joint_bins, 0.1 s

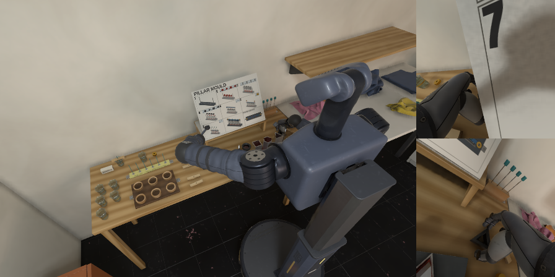R joints 11 27 -23 96 5 -66 43, 538 -263 18, 0 0 -100, 97 -26 0, 59, tips 15 10 124, 24 84 125, 6 84 125, -10 40 66, -22 40 59. L joints 70 35 -112 63 30 -33 114, 681 286 18, 19 -21 -96, -86 -51 -5, 58, tips 15 -10 124, 24 -83 126, 6 -83 125, -10 -40 66, -21 -39 60. Torso joints 791. Base. Camera -286 486 1097, 66 -20 -72, -37 -93 -8

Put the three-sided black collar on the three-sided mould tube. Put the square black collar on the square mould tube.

128 128 128 128 128 127 128 150 128 131 128 128 125 128 128 125 128 128 128 128 128 128 128 128 128 128 128 128 128 128 148 128 125 128 128 131 128 128 131 128 128 128 128 128 128 128 128 128 128 128
